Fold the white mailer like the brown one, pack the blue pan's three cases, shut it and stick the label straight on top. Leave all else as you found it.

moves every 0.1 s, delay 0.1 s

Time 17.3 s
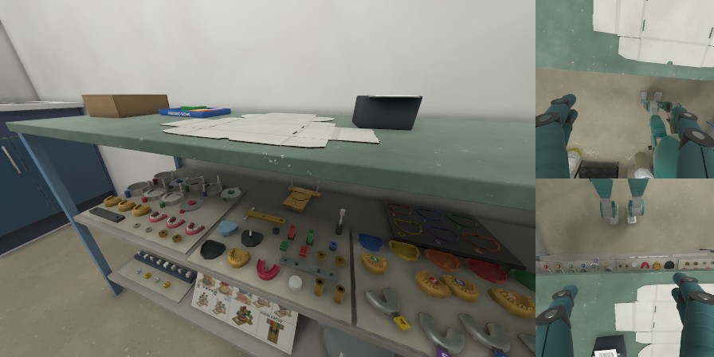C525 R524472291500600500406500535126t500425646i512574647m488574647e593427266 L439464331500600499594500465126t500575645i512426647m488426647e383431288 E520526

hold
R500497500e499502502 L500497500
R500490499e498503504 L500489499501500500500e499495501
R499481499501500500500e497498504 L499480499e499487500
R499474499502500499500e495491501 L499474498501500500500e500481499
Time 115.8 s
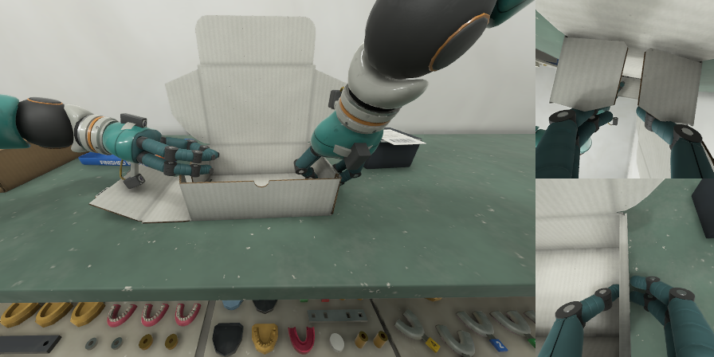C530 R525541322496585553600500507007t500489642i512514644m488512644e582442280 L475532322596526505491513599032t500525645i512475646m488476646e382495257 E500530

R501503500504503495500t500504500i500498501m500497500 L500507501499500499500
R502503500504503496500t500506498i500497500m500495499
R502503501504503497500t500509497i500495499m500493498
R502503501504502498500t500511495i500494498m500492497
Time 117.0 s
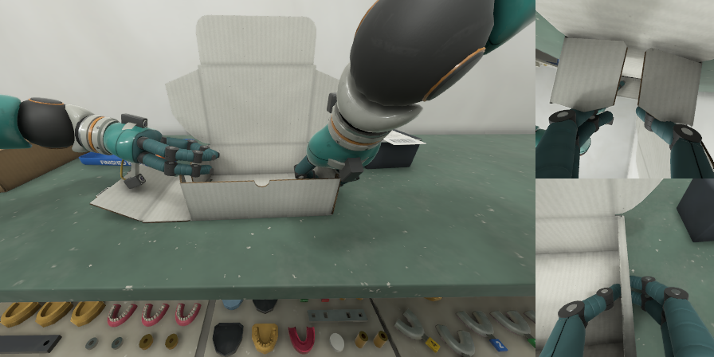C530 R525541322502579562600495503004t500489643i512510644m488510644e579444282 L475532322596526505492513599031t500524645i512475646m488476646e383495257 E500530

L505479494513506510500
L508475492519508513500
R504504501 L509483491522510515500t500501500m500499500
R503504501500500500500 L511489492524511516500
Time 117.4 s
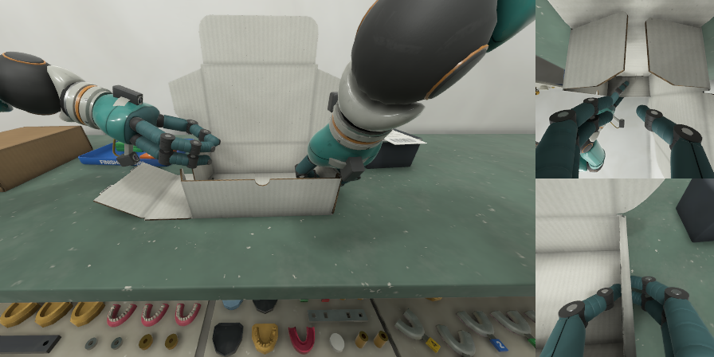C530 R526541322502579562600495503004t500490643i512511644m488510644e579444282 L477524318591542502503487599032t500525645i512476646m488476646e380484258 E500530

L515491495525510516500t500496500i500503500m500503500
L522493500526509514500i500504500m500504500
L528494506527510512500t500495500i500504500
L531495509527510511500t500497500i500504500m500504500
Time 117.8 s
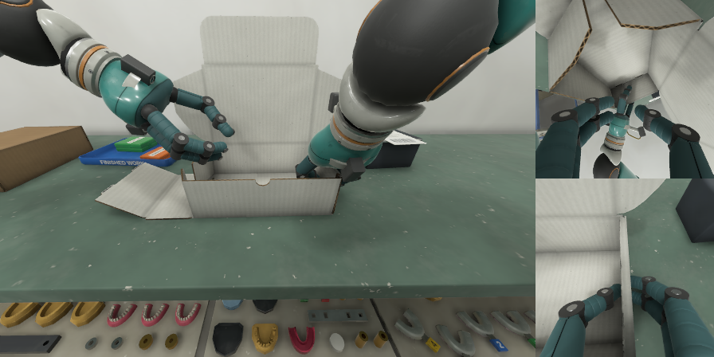C530 R526541322502578562600495503004t500490643i512511644m488510644e579444282 L486521317581558510524453585025t500521645i512479646m488479646e383475263 E500530

L531496510527509510500t500497499i500502500m500502500
L531496510527509510500t500491497i500506498m500506498
L530496510528509511500t500498500i500501500m500501500
L530496510528509511500t500494499i500504499m500504499
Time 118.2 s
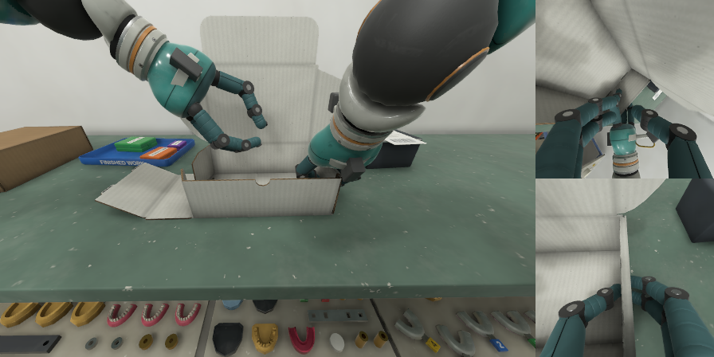C530 R526541322502578562600495503004t500490643i512511644m488510644e579444282 L499519322574563524543429555015t500515644i512483645m488483645e392468272 E500530

L532497510527509510500t500502501i500499501m500499501
L537498512525508510500t500504501e531499520
L542500515521506508500e537506521
L548504519513503505500t500503501e545511522
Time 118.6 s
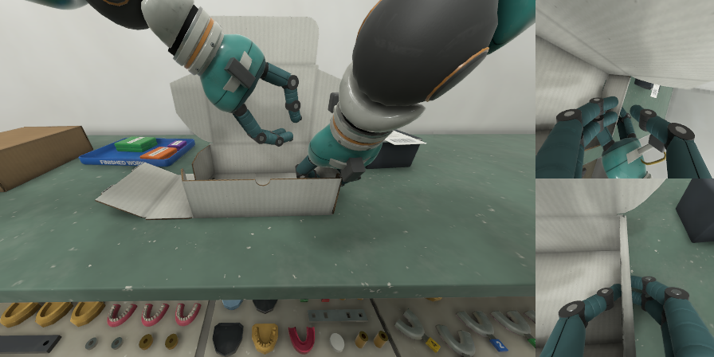C530 R526541322502578562600495503004t500490643i512511644m488510644e579444282 L515518327569562538559422521018t500518645i512483646m488483646e405467280 E500530

L550508520e548513519
L533510512e533511511
L513509505
L501508502
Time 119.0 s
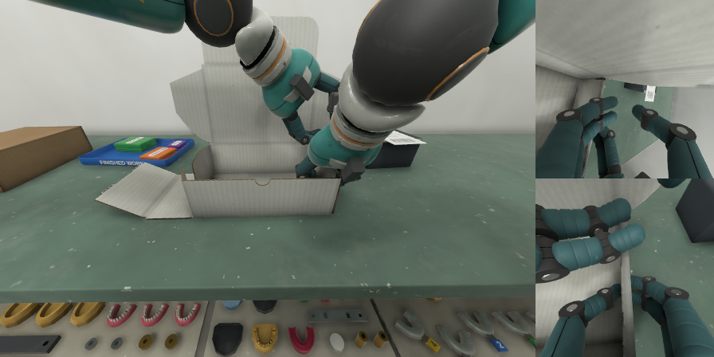C530 R526541322502578562600495503004t500490643i512511644m488510644e579444282 L529522332568561540560422517019t500519645i512483646m488482646e419471285 E500530

hold
L500502500
hold
hold
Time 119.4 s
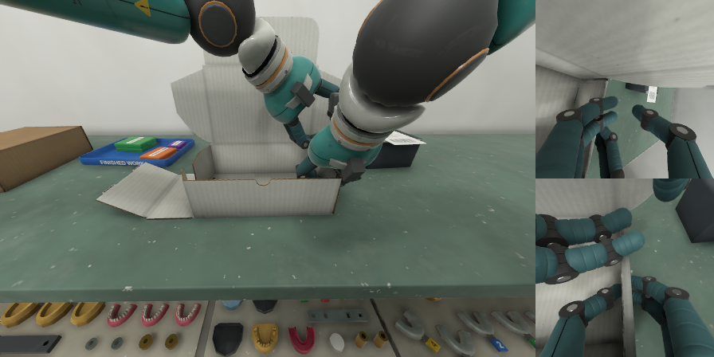C530 R526541322502578562600495503004t500490643i512511644m488510644e579444282 L529523332568561540560422517019t500519645i512483646m488482646e419472285 E500530

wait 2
L500503501500501500500
L500505501500502500500
L500506501500502500500
L500506501
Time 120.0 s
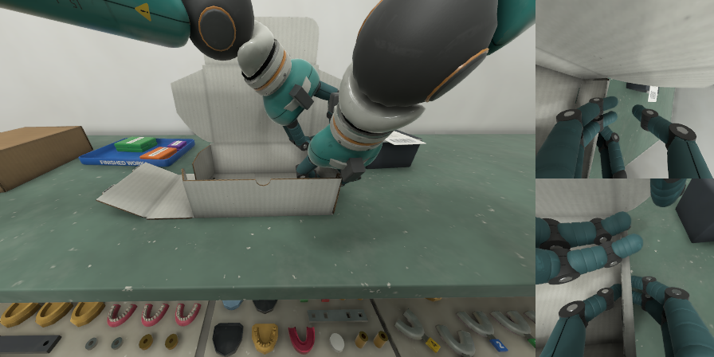C530 R526541322502578562600495503004t500490643i512511644m488510644e579444282 L529524332569561539560422516019t500519645i512483646m488482646e419472285 E500530

L500506501500501500500
L500507501m500498501
L500508501m500496502
R501504500 L500509501m500494502
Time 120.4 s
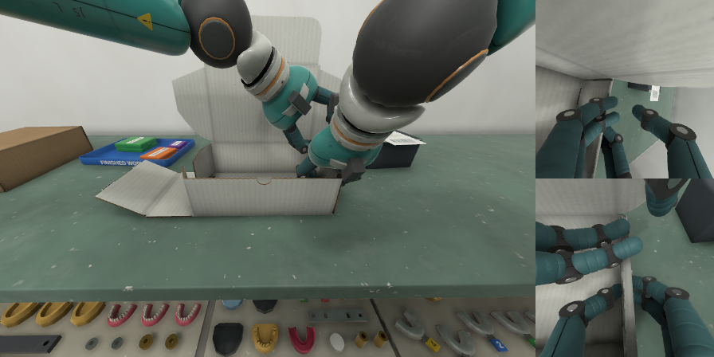C530 R526541322502578562600495503004t500490643i512512644m488510644e580444282 L529525332570561538560421515017t500519645i512483646m488488645e419473285 E500530

L500510501m500491503
L500511501i500497501m500488504
L500512502m500485505
Ri500488495m500487495 L499513502i500494502m500482506
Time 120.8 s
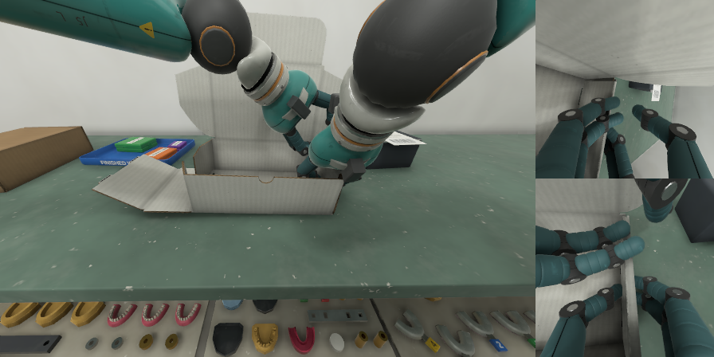C530 R526541322503578562600495503004t500491643i512512644m488510644e580444282 L529527332570560538560421515013t500519645i512486645m488492643e419474285 E500530

Lm500480506
Li500492503m500477507
Li500490503m500474507
Li500489504m500472507
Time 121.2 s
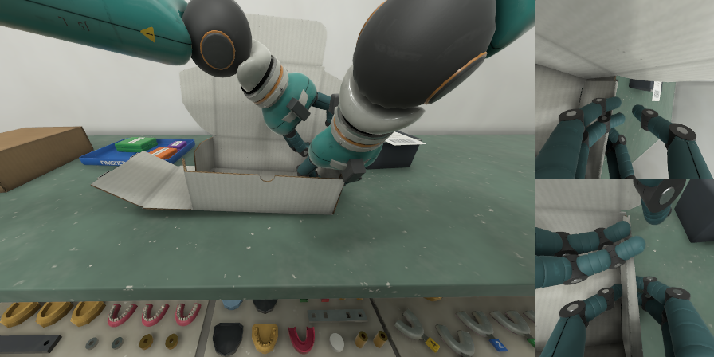C530 R527541323503578562600495503004t500491643i512512644m488511644e580445282 L529527332570560538560421515012t500519645i512487645m488493643e419474285 E500530

L499512502i500488504m500469507
Li500488504m500467507
Li500487504m500466507
Li500487504m500464506
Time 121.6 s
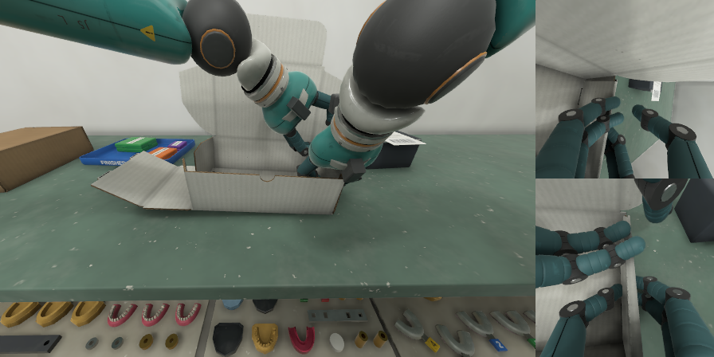C530 R527541323503578562600494503004t500491643i512512644m488510644e580445282 L529526332570560538559421515013t500519645i512485646m488491644e419474285 E500530

Li500487504m500463506
Li500487503m500462505
Li500487503m500461505
Lm500460504
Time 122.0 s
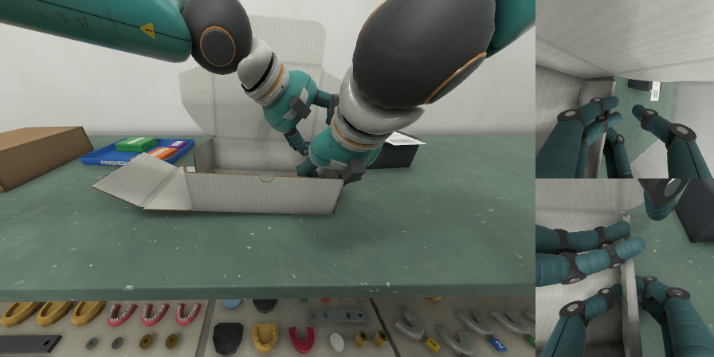C530 R526541323503578562600494503004t500491643i512512644m488510644e580445282 L529526332570560538559421514016t500519645i512483646m488488645e419474285 E500530

Li500488503m500460504
Lm500459504
Rt500514493i500490496m500489496 Li500489503m500459504
Rt500511495i500492497m500491497 L497519501m500458504
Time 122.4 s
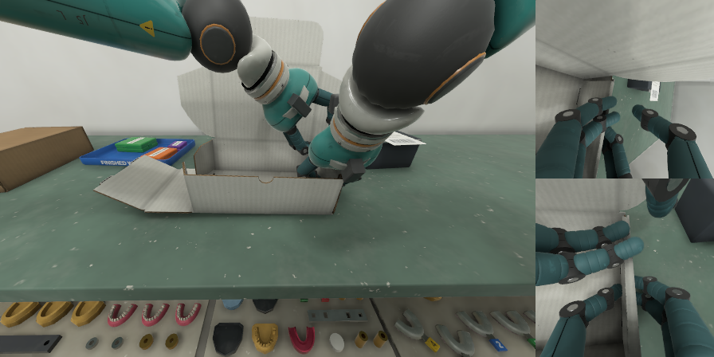C530 R526541323503578562600494503004t500490643i512512644m488510644e580445282 L529526332570560538559421514018t500519645i512481646m488486645e419474285 E500530

Rt500508496i500494498m500493498 L497520501
Rt500507497i500496499m500494499 L496522501i500490503m500457503
Rt500506497i500497499m500495499 L496523501m500456503
Rt500506498m500496499 L496524501i500491503
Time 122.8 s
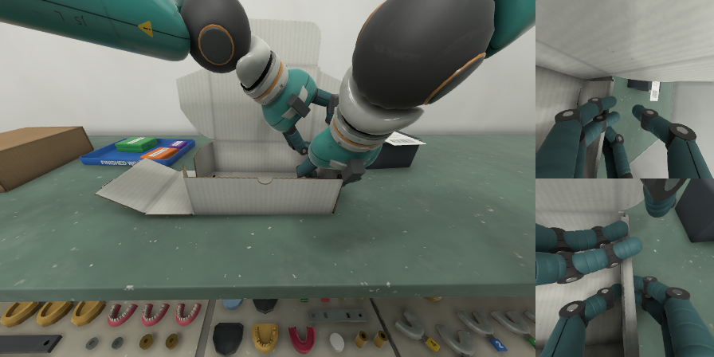C530 R526542323503578562600494503005t500489643i512512645m488511645e579445283 L528526332571560538559421514018t500519645i512481647m488486646e419474285 E500530

Rt500505498i500498500 L496525502m500454502
Ri500499500 L497525502
Rt500506498i500498500m500495499 Lm500452502
hold
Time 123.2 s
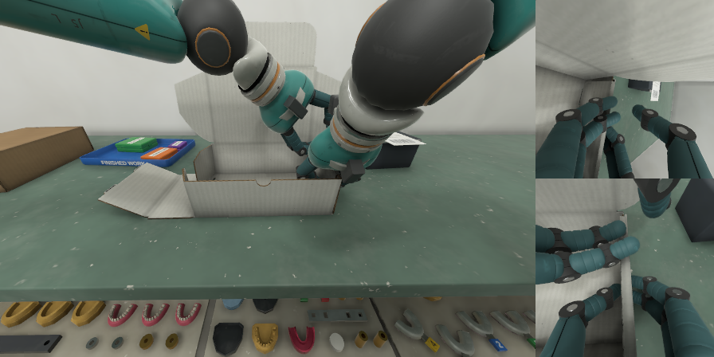C530 R526542323503578562600495503006t500489644i512512645m488511645e579445283 L528526332571559538559421514017t500519645i512482646m488487645e418474285 E500530

Lm500450503
Li500490504
Ri500497499
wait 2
L498517501i500489503
L498509501m500451502
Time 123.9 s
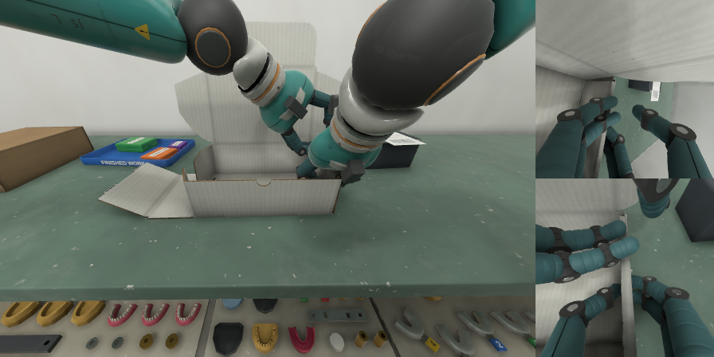C530 R526542322503578562600495503006t500489644i512512645m488511646e580445283 L528526332570560538559421514017t500519645i512482647m488487645e418474285 E500530

L498502501e500495501
L497498501i500494501
L496495501i500502499
L495493501i500508497m500468499
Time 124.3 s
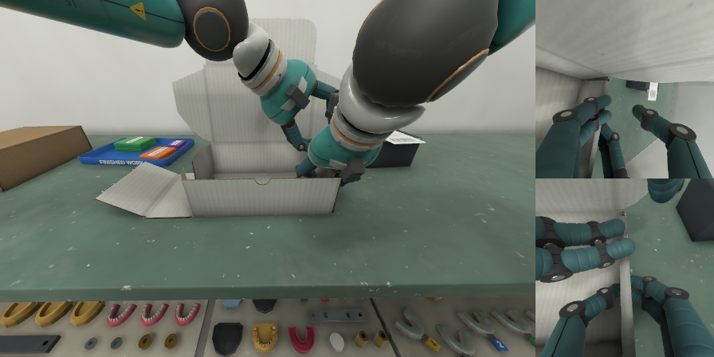C530 R526541322502579562600495503006t500489644i512512645m488511646e579444282 L528522332570560538560421515031t500519645i512473650m488469649e418470285 E500530

L496497500i500509497m500477499
Rt500506498i500499500m500496499 L499501500500500501500m500494500
Rt500504499i500500501m500497499 L501500500m500526500
Lm500533499
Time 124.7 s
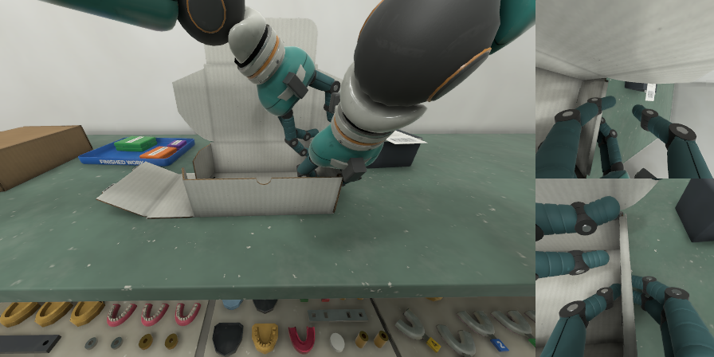C530 R526541322502578562600495503006t500489644i512512645m488511646e580444282 L527520332569561538560422515038t500519646i512481647m488447649e417468285 E500530

Ri500499500 Lm500530498
Rt500505498i500498499m500495498 Lm500518497
hold
Lm500504499
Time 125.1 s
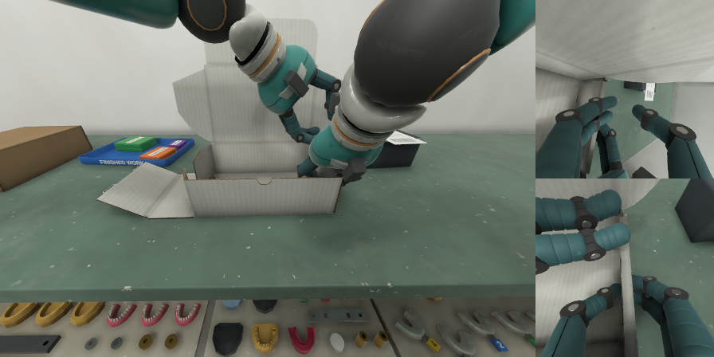C530 R526541322502578562600495503006t500489645i512513646m488511646e580444282 L527520332569561539561422515021t500519646i512482647m488480647e417468285 E500530

hold
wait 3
L500503499
hold
Rt500506497i500497499m500494498
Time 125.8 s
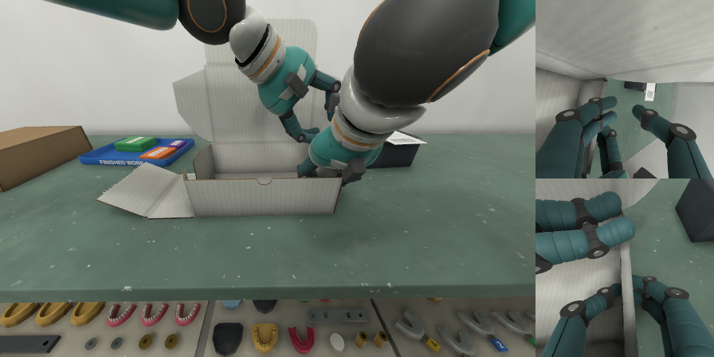C530 R526541322502578562600495503006t500489644i512513646m488511646e580444282 L527520332569561538561422515020t500519646i512482647m488482646e417469285 E500530

Rt500507497
Ri500496499m500493498
Rt500505498i500497499m500495498 L496501499500501501500t500497500i500504500m500503500
Rt500502500i500499500m500498500 L480499493499504505500t500495498i500504499m500503499
Rt500499500i500501500m500501500 L463497487497507509500t500497500i500503500m500503500
Rt500498500i500503500m500502500 L455496484496508512500t500494498i500504499m500504499
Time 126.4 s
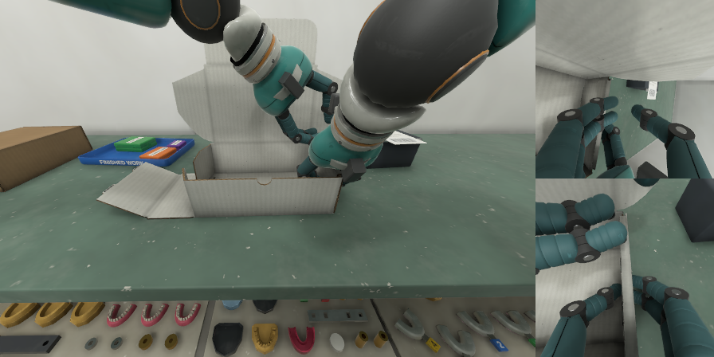C530 R526541322502579562600495503006t500489645i512513646m488512646e579444282 L521520330568565535565425513014t500516645i512485646m488484646e412463283 E500530

R500499499t500496500i500504500m500504500 L453497484496508512500t500489496i500508497m500508497
R500481494496502500500t500495500i500505500m500504500 L453499487496508511500t500499500i500501500m500501500e472483484
R500461489491504499500t500486500i500512500m500513500 L452501489497508510500t500504502i500498501m500498501e472489482
R500452490484503499500t500486500m500513500e513464482 L453502492498508508500e473496482
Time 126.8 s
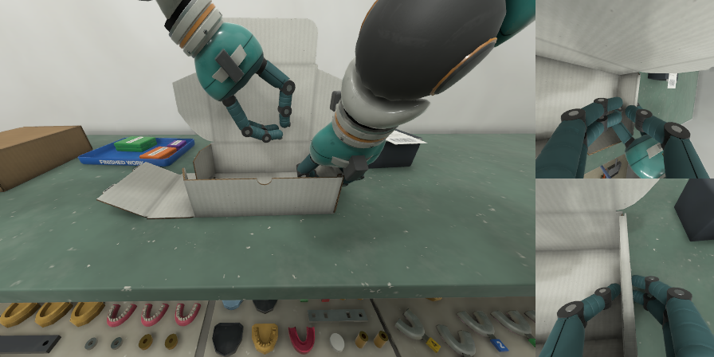C530 R527536320504581558600495501015t500484645i512517646m488516646e580436279 L501518324560576525577437508004t500510643i512489645m488489645e399455276 E500530

R499453494478501499500t500489501i500509501e521481485 L454505493498508507500e474500482
R483470509477500500500 L454507495498508507500e476502482
R463490524480499500500 L454505496498507506500e477500481
R453512525485499500500 L451506494498506506500
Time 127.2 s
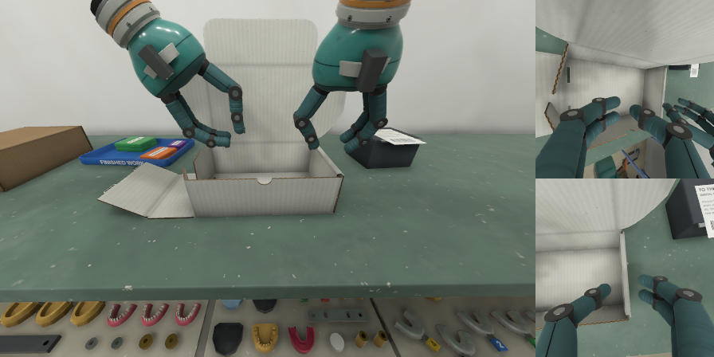C530 R522520321505594533600494501038t500472646i512527647m488527646e578433278 L481520321554583517584445500012t500515645i512486646m488486646e388455268 E500530

R457530516490500500500 L450509490499505507500
R473543508 L454508486500503506500
R490554502 L458510483501501506500
R499546500 L472509487
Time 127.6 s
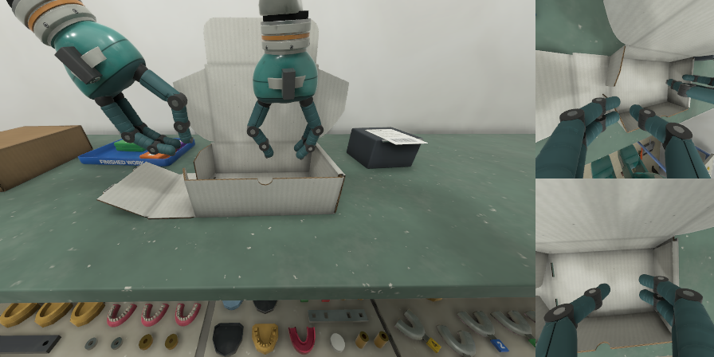C530 R507534327506598521600494502039t500471646i512527647m488528646e564447285 L460523316547587513588453496012t500515645i512486646m488486646e378454257 E500530

R501526500 L489504495
R501514500
R501512499
R501511499
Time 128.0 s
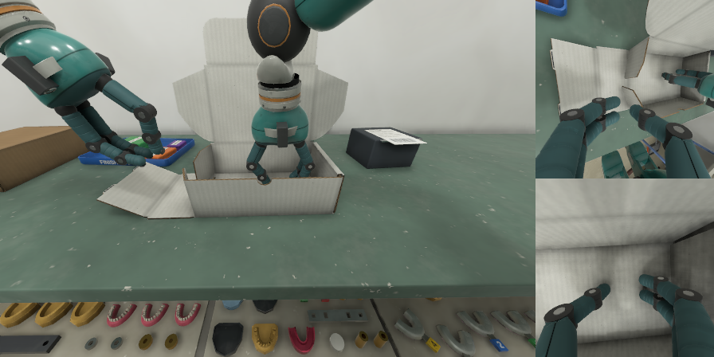C530 R506544327505598522600495502038t500473645i512527647m488528646e563452286 L455525314546588514589455496012t500515645i512486646m488486646e377454255 E500530

R502511499t500498501
Rt500497501 L500501501
R503511499499500499500t500496501m500499501
hold
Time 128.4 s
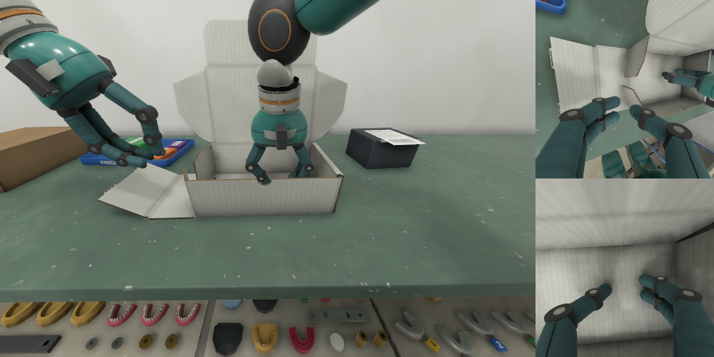C530 R506545327504598522600495502037t500474644i512527647m488529646e564452286 L455526313546588513589455496012t500515645i512486646m488486646e377455255 E500530

Rt500495502
R502511499
hold
Rt500494503m500499502
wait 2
Rt500493502
L500499502
Rm500500501 L499498503
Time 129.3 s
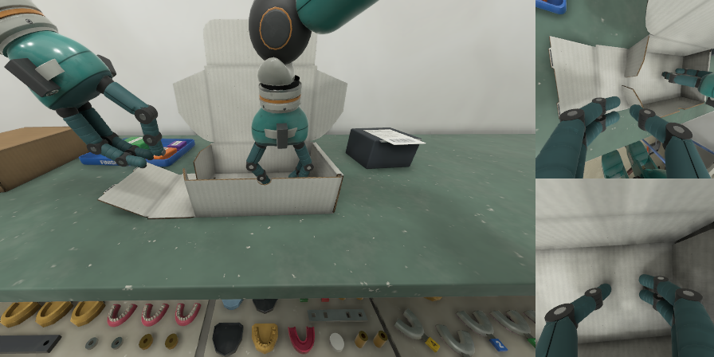C530 R506544327504598522600496502038t500473645i512527647m488527647e564452287 L455525313546588513589455496012t500515645i512486646m488486646e377454255 E500530

Rt500492502 L499498503
hold
L500499502
Rt500492502
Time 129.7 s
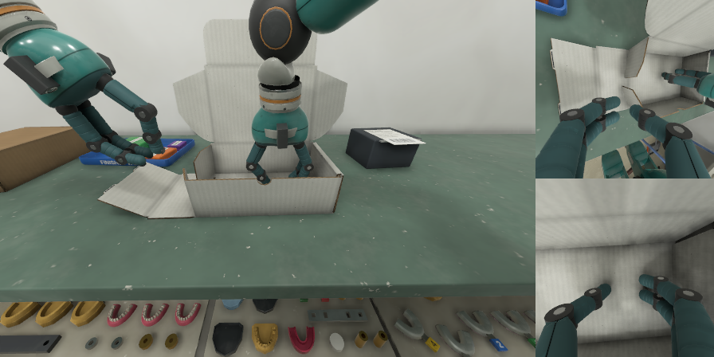C530 R506544327504598522600495502038t500473645i512527647m488527647e564452287 L455525314546588513589455496012t500515645i512486646m488486646e377454255 E500530

Rt500491502m500501501 L500500502
L502508502
L505519502500499500500
Rt500491502 L505526502
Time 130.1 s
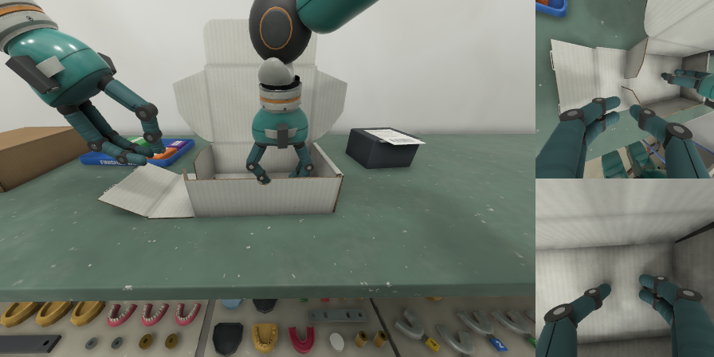C530 R506544327504598522600495502038t500472645i512527647m488527647e564452287 L456527314546588513589455496012t500515645i512486646m488486646e377456257 E500530

L505528503
Rt500490502m500502501 L511520507e510507513
L520509511
L525501512
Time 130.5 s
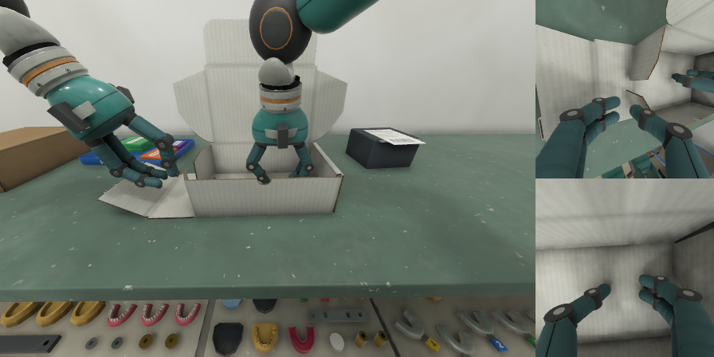C530 R507544327504598522600495502038t500472645i512527647m488527647e564452287 L460536316545588514589455496012t500515645i512486646m488486646e381459262 E500530

L528501508
Rt500490502m500503501 L528500503
L528501496
L526500490
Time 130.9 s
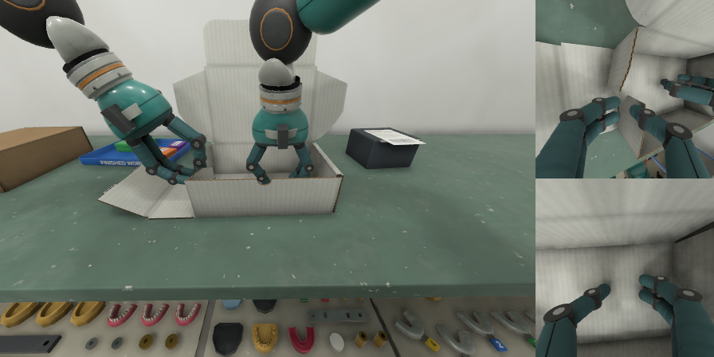C530 R507544327504598522600496502038t500472645i512527647m488527646e564452286 L471536318545588514589455496012t500515645i512486646m488486646e388461269 E500530

L523500485
Rt500489503 L515501488t500501500
Rm500504502
L493495507
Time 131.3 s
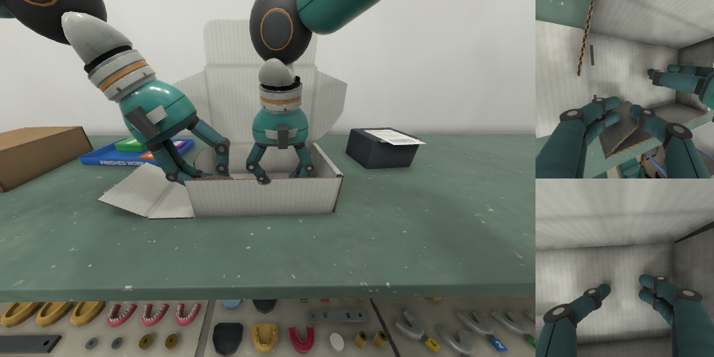C530 R506544327504598522600496502038t500472645i512527647m488527646e564452286 L480536312545588514589455496012t500515645i512486646m488486646e391460271 E500530

Rt500489502 L482488516
L478478518
L481470512e491484490
Rm500505501 L479475515502500500500
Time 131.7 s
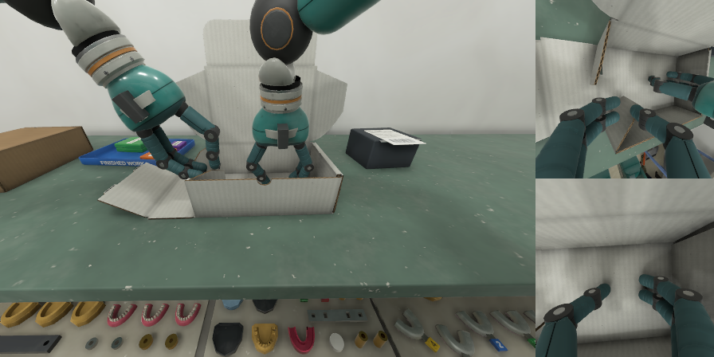C530 R507544327504598522600496502038t500472645i512527647m488527647e564452287 L473529317545588514589455496013t500516645i512486646m488486646e387456267 E500530

L472490523505500501500
L468503528507500501500
Rt500490502 L469509529507500500500
Rm500506502 L479521521505500500500
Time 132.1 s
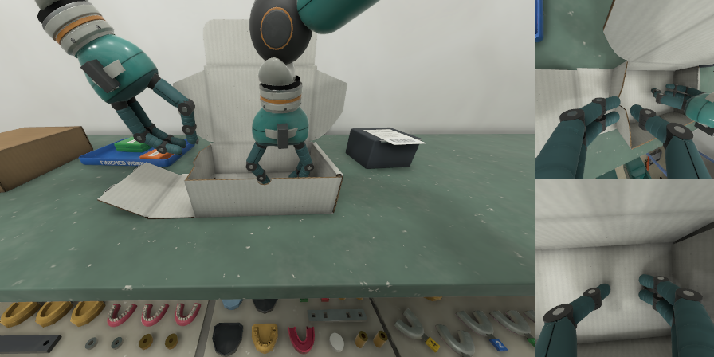C530 R507544327504598522600496502038t500472645i512527647m488527646e564452287 L461525327545587521589456493013t500516645i512486646m488486646e383457264 E500530

L493534511503499500500
L509531502503499500500
L520514497505500500500
L525503497507500501500e508495508
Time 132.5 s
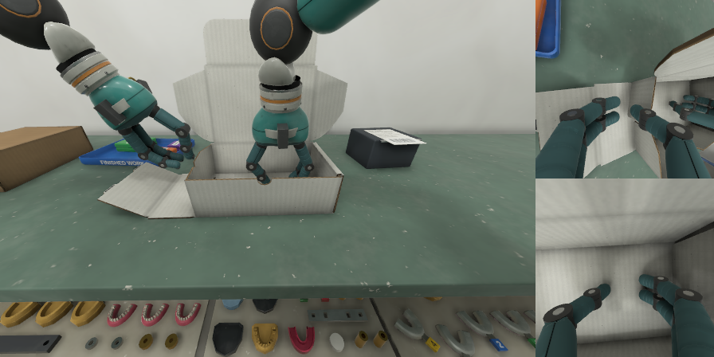C530 R507544327504598522600496502038t500472645i512527647m488527646e564452287 L460536331545586526589456491013t500516645i512486646m488486646e384462266 E500530

Rm500506502 L527501499509500501500e510495509
L527501504511500500500e511500510
Rm500507502 L526500509512500500500
Rt500490502 L523501514510500500500
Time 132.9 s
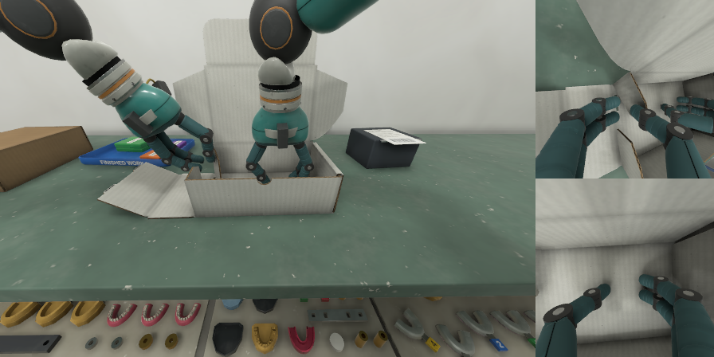C530 R506544327504598522600495502038t500472645i512527647m488527646e564452287 L472536331544581538590459484013t500516645i512486646m488486646e389462270 E500530

L520500519508500500500
L513500515505500500500
L505500507
L493496497498500500500
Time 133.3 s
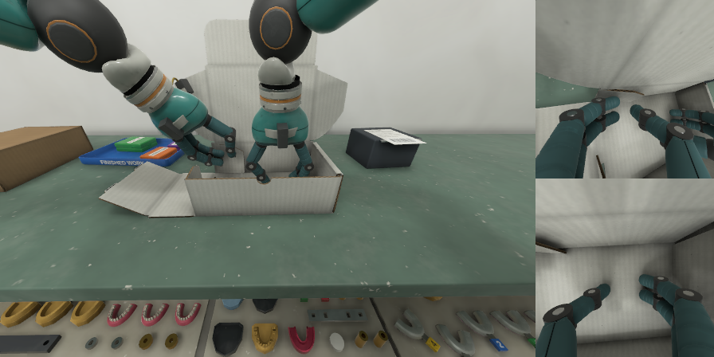C530 R506544327504597522600495502040t500471645i512527647m488528647e564452287 L479536336544577545590460480013t500516645i512485646m488486646e393464273 E500530

Rt500492502 L482488486493500500500
L479479484491500500500
L482471489492500500500
L473476491490500499500
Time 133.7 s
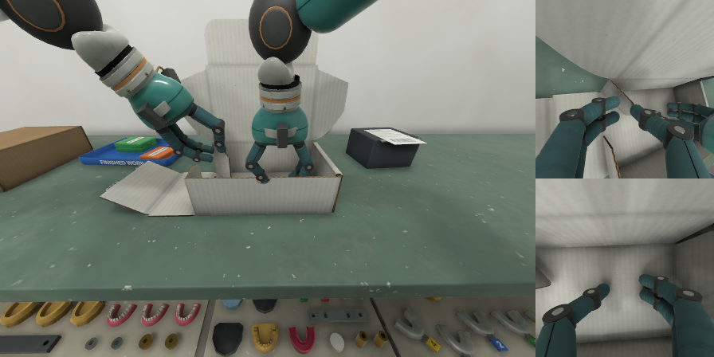C530 R506544327504597522600495502040t500471645i512527647m488528647e564452287 L472529331544581539590459484013t500516645i512486646m488486646e387457268 E500530

Rt500493502 L455490489487501497500
L443500488485501495500
L441502487484501495500
L445502488484502496500
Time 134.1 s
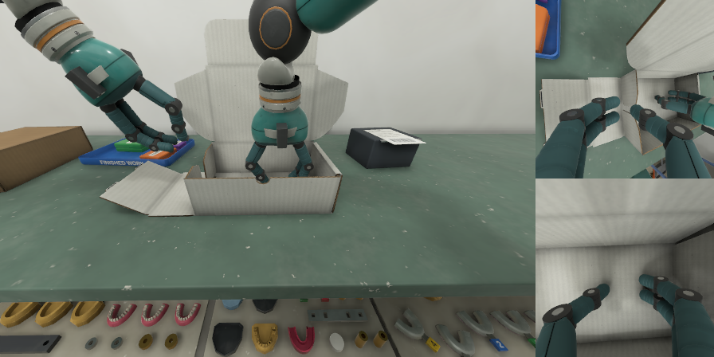C530 R506544327504597522600495502040t500471645i512527647m488528647e564452287 L453524326548585523588452492013t500516645i512486646m488486646e377456256 E500530

Rt500493502 L449502489486502496500e488501483
L463501492490501497500
L480500496494500498500
Rt500494502 L493501499
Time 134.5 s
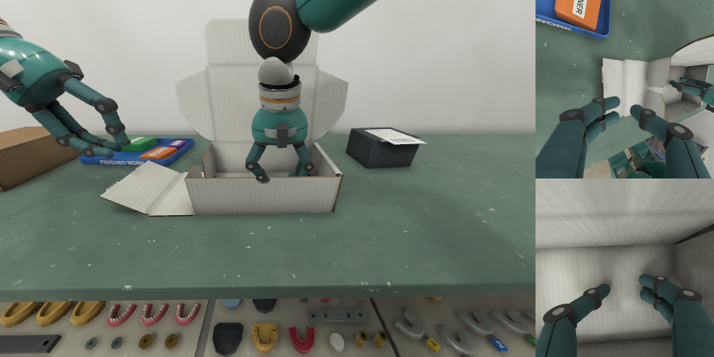C530 R506544327504597522600496502040t500471645i512527647m488528647e564452287 L434524321553585508585447500013t500516645i512485646m488486646e373456251 E500530

L498502501
hold
hold
Rm500505501
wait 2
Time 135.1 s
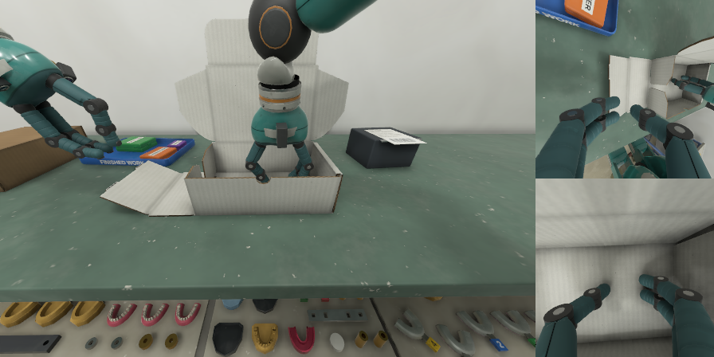C530 R506544327504597522600496502039t500472645i512527647m488529647e564452287 L433525321553585507585447500013t500516645i512485646m488486646e373456251 E500530

hold
Rm500504502
L500501501
hold
L500502501
Rm500504501
L500501501
Rt500494501 L496505502499501500500
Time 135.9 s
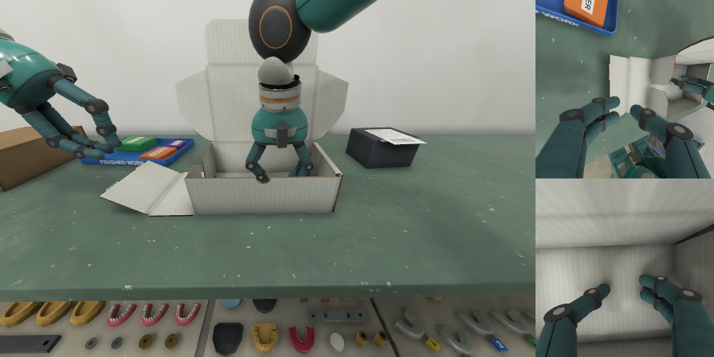C530 R506544327504597522600496502039t500472645i512527647m488529647e564452287 L433525321553585507585447500013t500516645i512485646m488486646e373457251 E500530

Rm500503501 L484520505499502501500
L477536506500502502500
L483546505
Rt500495502 L497542503500501496500
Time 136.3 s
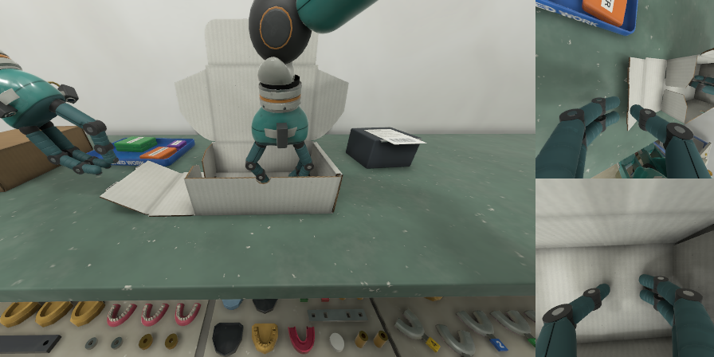C530 R506544327504597522600496502040t500471645i512527647m488528646e564452287 L426538322552585505586448498013t500516645i512485646m488486646e374463253 E500530

L516520502500501483500
L529497502501502472500t500503500i500497500m500497500
Rt500495502 L531489502502502470500
L527490502503502475500t500507500i500495500m500495500
